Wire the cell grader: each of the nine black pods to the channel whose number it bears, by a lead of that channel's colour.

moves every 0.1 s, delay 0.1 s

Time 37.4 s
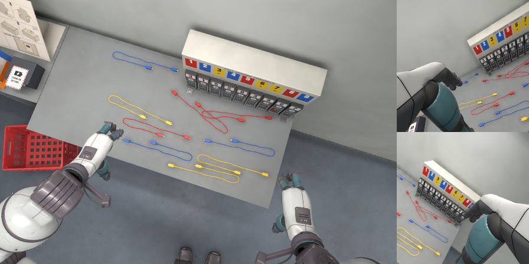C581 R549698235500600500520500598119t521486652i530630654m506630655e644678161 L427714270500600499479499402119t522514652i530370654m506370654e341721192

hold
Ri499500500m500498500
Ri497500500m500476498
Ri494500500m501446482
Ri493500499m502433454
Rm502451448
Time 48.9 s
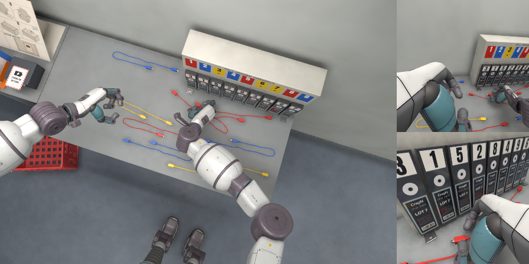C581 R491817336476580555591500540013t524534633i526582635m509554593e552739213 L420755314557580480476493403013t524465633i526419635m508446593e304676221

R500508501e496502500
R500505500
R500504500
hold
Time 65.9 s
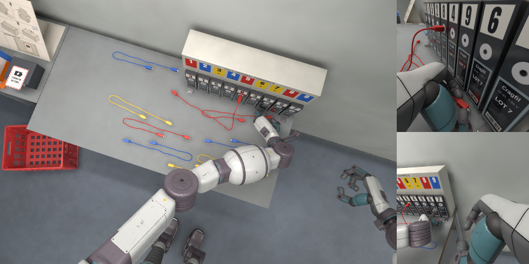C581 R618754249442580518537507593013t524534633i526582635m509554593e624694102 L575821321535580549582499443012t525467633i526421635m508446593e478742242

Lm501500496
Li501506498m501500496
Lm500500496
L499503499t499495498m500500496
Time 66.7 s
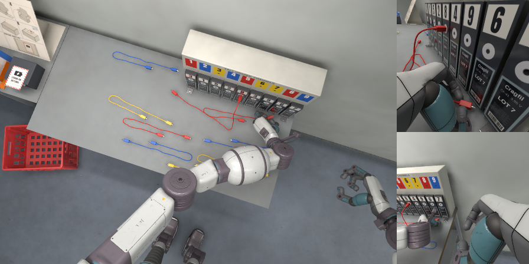C581 R618755249442580517537507593013t524534633i526582635m509554593e624694102 L574821319534580550582500443005t525461632i527427633m509446583e475743243

L492501478t500498500i500502500m500499497
L494501479t500497499i500503500
L494502483t500497499e490505503
L496502487t500496500i500504500m500499499
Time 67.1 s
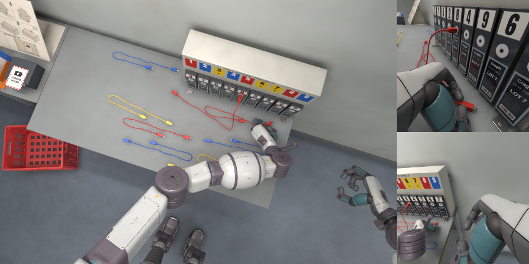C581 R618754249442580518537507593013t524534633i526582635m509554593e624694102 L571821310535580550582500443002t525459632i527429633m509445579e469748244

L498501493
L499501497
Li500502500m500500501
Lt500499500m500501503
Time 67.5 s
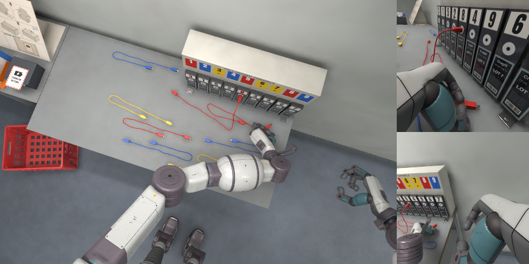C581 R618754249442580518537507593013t524534633i526582635m509554593e624694102 L570821306534580550582500443000t525457632i527430634m509444578e467749245

L500501500m500501504
hold
Li500501500m500500499
L500500499t500500499i500499500m500499497
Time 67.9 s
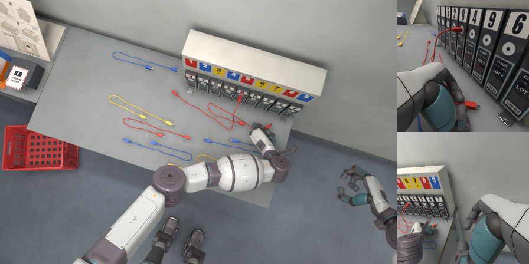C581 R618754249442580518537507593013t524534633i526582635m509554593e624694102 L570821307534580550582500443000t524457633i527431635m509445582e467748245

Lt500501500
L500499500i500498500
L499495500t500502500
L498489499t500503500i499497500
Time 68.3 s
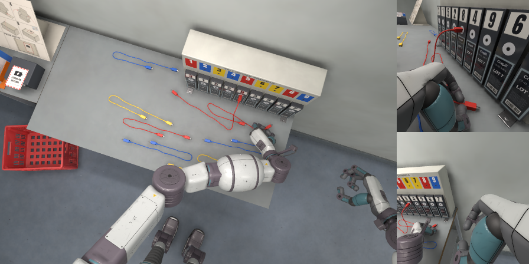C581 R618755249442580517537507593013t524534633i526582635m509554593e624694102 L570821306534580550582500443001t524458632i527430635m509444579e466749245

L495487497500503500500t500506500i499493500m500501503
L492489495500507500500t500508501i499490500m500501507
L488494495500511500500t500505501i499492500m500500507
L488497494500514500500m500500508
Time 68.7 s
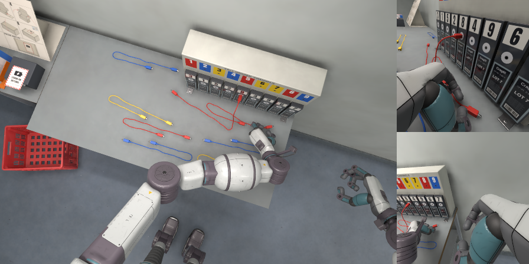C581 R618755249442580518537507593013t524534633i526582635m509554593e624694102 L568816305537580548580500439009t524463633i526423635m509445582e460749249

L489499494500514500500m500500507e466499518
L490501494499513500500m500501506
L492501495499511500500
L493502496500508500500
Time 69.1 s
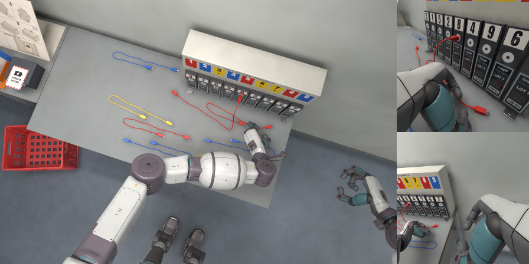C581 R618754249442580517537507593013t524534633i526582635m509554593e624694102 L563815302545580540566500425013t524466633i526418635m509445591e446749256

L496501497500504500500
L498501499
hold
hold
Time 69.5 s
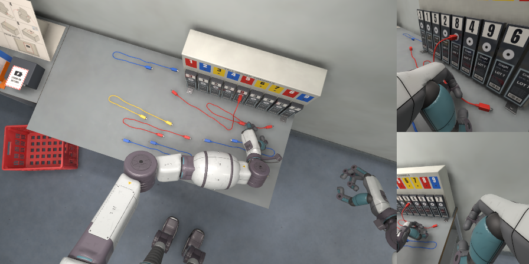C581 R618754249442580518537507593013t524534633i526582635m509554593e624694102 L562815301548580536561500420013t524466633i526418635m509446593e441749257

L501498501500503500500
L501495502500505500500
L501494505500507500500
L503496507500509500500
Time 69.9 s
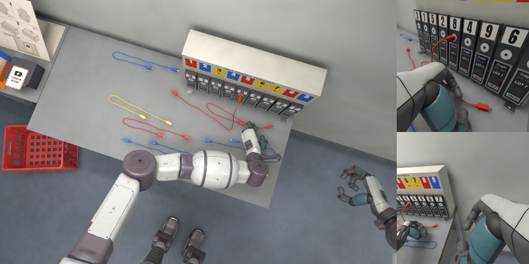C581 R618755249442580517537507593013t524534633i526582635m509554593e624694102 L562814301549580535558500418013t524466633i526418635m509446593e440748258

L504497508500510500500e490490510
L504497508500510500500
L504499508500509499500
L503503505499507500500
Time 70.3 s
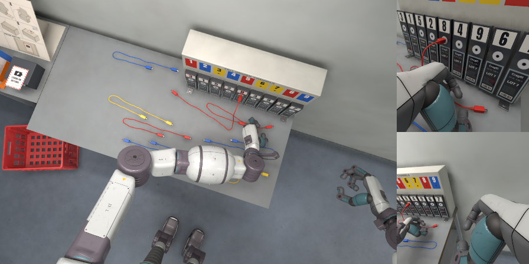C581 R618754249442580518537507593013t524534633i526582635m509554593e624694102 L564813304553580528546501411013t524466633i526418635m509446593e436745262

L502503503
L501500502500501500500
L500500500
hold
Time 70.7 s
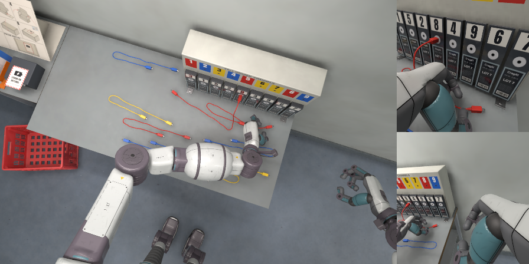C581 R618755249442580517537507593013t524534633i526582635m509554593e624694102 L565814305555580524540500408013t524466633i526418635m509446593e435744263

L501501500
L506503503500501500500
L512506506500503500500
L515509507500503499500
L516511506500503499500
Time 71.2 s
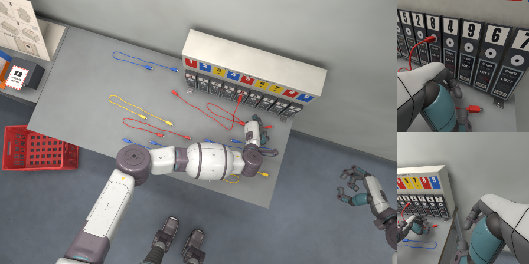C581 R618754249442580517537507593013t524534633i526582635m509554593e624694102 L567815307555580523539500408013t524466633i526418635m509446593e437744262

L512513505e514500496
L508512504
L504511502
L501509500
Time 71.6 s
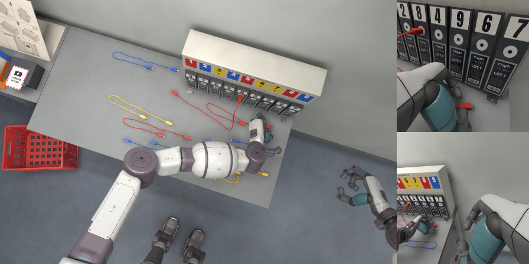C581 R618755249442580517537507593013t524534633i526582635m509554593e624694102 L573820309556580521536500407013t524466633i526418635m509446593e442744260

L500504500
L500503500
hold
hold
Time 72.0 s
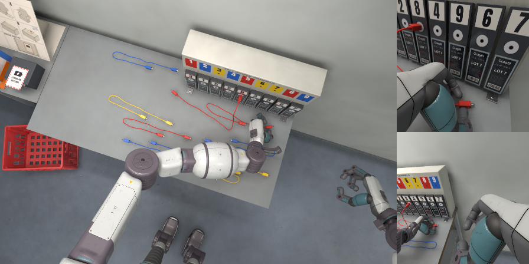C581 R618754249442580517537507593013t524534633i526582635m509554593e624694102 L573822309557580521536499407013t525465633i526418635m509446593e443745259

Lt499499500i500501500
Lt499496500i501504500
hold
Li500504501
Lt499497501i500504501
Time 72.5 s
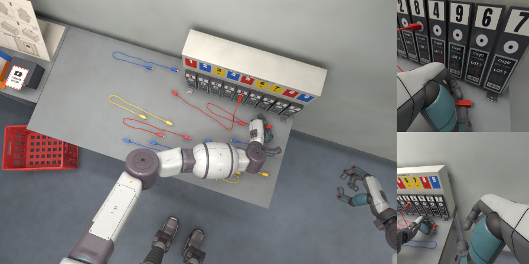C581 R618755249442580517537507593013t524534633i526582635m509554593e624694102 L573822309557580521536499407009t525463633i527422635m509446593e443745259

Li500505500
L500503500t499498500i501505500
Lt499497500i501505500
Lt499497500i501505500
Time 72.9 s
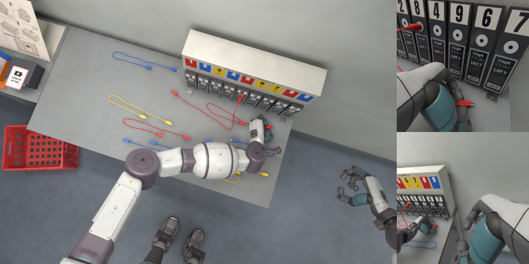C581 R618755249442580517537507593013t524534633i526582635m509554593e624694102 L573822309557580521536499407004t526461633i527427635m509446593e443745259

Lt499496500i500502500
Lt499499500i500502499
Lt499496499i500504498m500500497
Lt499494498i501506497m500501496
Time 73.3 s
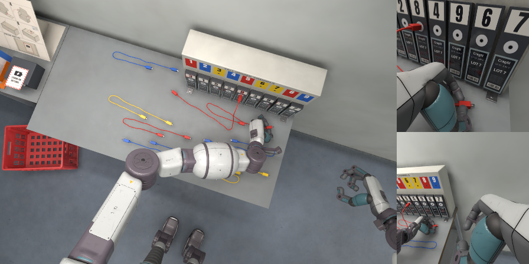C581 R618755249442580517537507593013t524534633i526582635m509554593e624694102 L573822309557580521536499407002t526460633i527429636m509446593e443745259

Li501506497
Lm500500496
Lm500500496
L500502501m500500496
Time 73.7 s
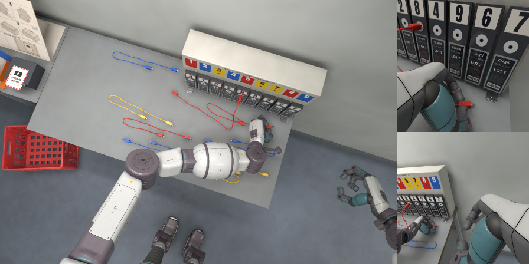C581 R618754249442580518537507593013t524534633i526582635m509554593e624694102 L573822309557580521536499407001t526459633i527430635m509446588e443745259

L500498501m500500496
L500494501
L500490500t500495498i501505498m500500496
L500487499t500497499i501503499m500499497
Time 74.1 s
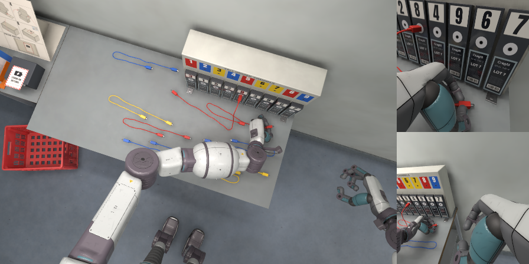C581 R618755249442580517537507593013t524534633i526582635m509554593e624694102 L573820309557580521536499407001t525459633i527430635m509446583e443745260

L499485500e497492506
L500484500m500499501
L500490501m500500502
L500499499m500500503
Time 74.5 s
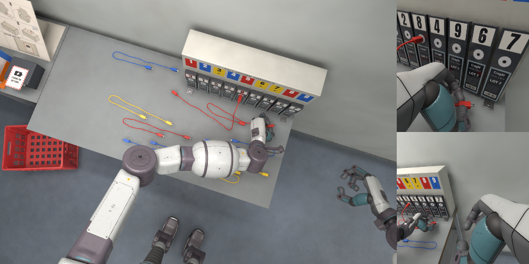C581 R618754249442580518537507593013t524534633i526582635m509554593e624694102 L573813309557579522536500407001t525459633i528430636m509445581e442742262

hold
L500499500
hold
hold
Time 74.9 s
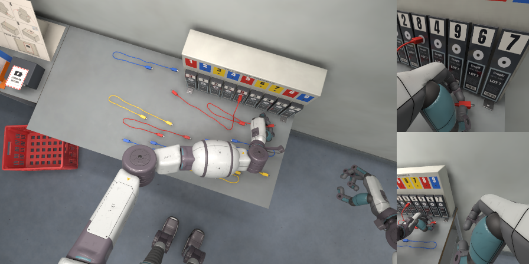C581 R618754249442580518537507593013t524534633i526582635m509554593e624694102 L573813309556580522536500407001t525459633i528430636m509445583e441742262

L499492499499500500500
L496482498498499500500t500495498i500505498
L490473498496496499500t501492497i501507496m500500499e489490510
L483470496493494499500i501508496m500500497e484489512
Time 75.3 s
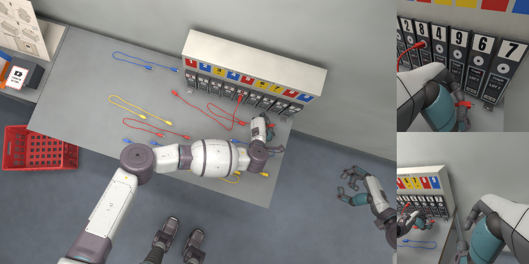C581 R618754249442580518537507593013t524534633i526582635m509554593e624694102 L572808308557580521537498407001t525459633i527430636m509445583e440741263

L474467496489492498500t501491496i502509495e476490512
L468467495487490497500t501489495i502511494m500499497e471492511
L464471497487488497500t501488494i502512493e470495509
L462478497486487497500t501486493i503513492m500499498e471498506
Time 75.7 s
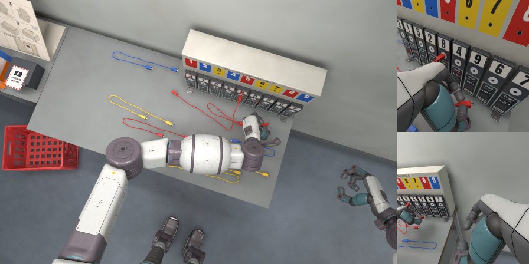C581 R618754249442580518537507593013t524534633i526582635m509554593e624694102 L560794306557580516549483414001t525459633i527430636m509445580e430737268

L463483499487487496500t501485492i503515491e471501503
L465485501488487496500t501484492e473502501
L466490501488486495500t502484493i501516491e475504499
L467492502489485495500e475505498
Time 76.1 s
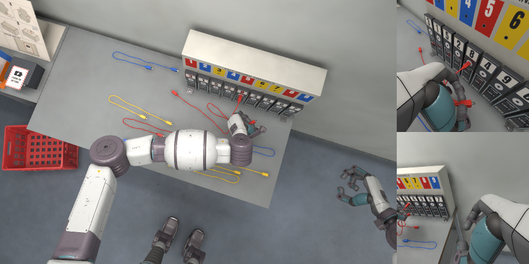C581 R618755249442580518537507593013t524534633i526582635m509554593e624694102 L545787306560579513562465430000t525458633i531431635m509444579e418737270

L467494504491484495500e476506497
L468497505492484495500e477507496
L469500506492484494500e477507495
L470499508493484494500
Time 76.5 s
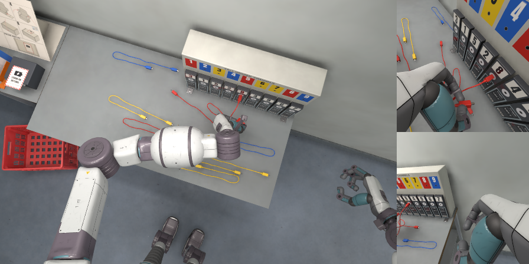C581 R618755249442580517537507593013t524534633i526582635m509554593e624694102 L532785307563576517572451451001t525458633i527431636m509444579e407740268

L470501509494484494500t502485493i503515491
L470503510495483494500t502484492e483523482
L471504513495483494500t503483492i503516490e488534474
L471506516496483494500t503485493i500515491e493536471
